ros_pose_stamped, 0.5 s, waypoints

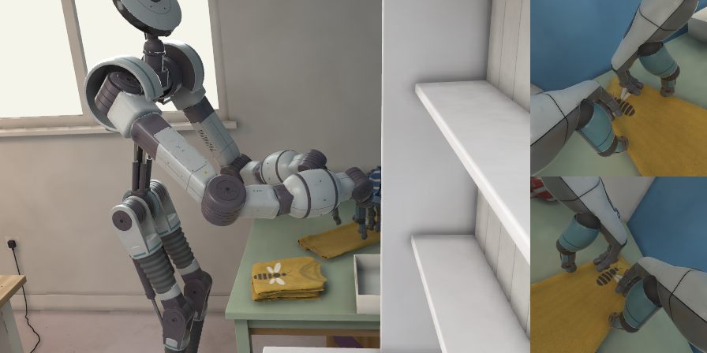R 762 31 826, 1 2 -100, 38 92 2, 46, tips 21 25 153, 30 91 155, 6 91 154. L 679 107 828, 1 1 -100, -90 -44 -1, 46, tips 21 -25 153, 30 -91 155, 6 -91 155. Base. Camera 907 -1690 1685, -26 90 -35, 96 26 -7
right_pose: {position: {x: 0.7623, y: 0.0306, z: 0.8256}, orientation: {x: 0.194, y: 0.981, z: 0.010, w: 0.006}}
right_gripper: {position: 0.0459}
right_thumb: {thumb_x: 0.0213, thumb_y: 0.0250, thumb_z: 0.1530}
right_index: {index_x: 0.0298, index_y: 0.0911, index_z: 0.1545}
right_middle: {middle_x: 0.0058, middle_y: 0.0914, middle_z: 0.1542}
left_pose: {position: {x: 0.6787, y: 0.1075, z: 0.8282}, orientation: {x: -0.848, y: 0.530, z: -0.001, w: 0.007}}
left_gripper: {position: 0.0462}
left_thumb: {thumb_x: 0.0212, thumb_y: -0.0246, thumb_z: 0.1528}
left_index: {index_x: 0.0300, index_y: -0.0912, index_z: 0.1547}
left_middle: {middle_x: 0.0059, middle_y: -0.0912, middle_z: 0.1545}
base: {forward: 0.0000, left: 0.0000, turn_left: 0.000}

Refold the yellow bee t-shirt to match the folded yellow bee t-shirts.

right_pose: {position: {x: 0.7625, y: 0.0310, z: 0.8100}, orientation: {x: 0.196, y: 0.981, z: -0.002, w: 0.001}}
right_gripper: {position: 0.0461}
right_thumb: {thumb_x: 0.0214, thumb_y: 0.0247, thumb_z: 0.1530}
right_middle: {middle_x: 0.0058, middle_y: 0.0915, middle_z: 0.1542}
left_pose: {position: {x: 0.6790, y: 0.1072, z: 0.8122}, orientation: {x: -0.848, y: 0.530, z: -0.001, w: -0.003}}
left_gripper: {position: 0.0463}
left_thumb: {thumb_x: 0.0213, thumb_y: -0.0250, thumb_z: 0.1528}
left_index: {index_x: 0.0299, index_y: -0.0908, index_z: 0.1547}
left_middle: {middle_x: 0.0060, middle_y: -0.0909, middle_z: 0.1544}
base: {forward: -0.0001, left: -0.0001, turn_left: 0.000}
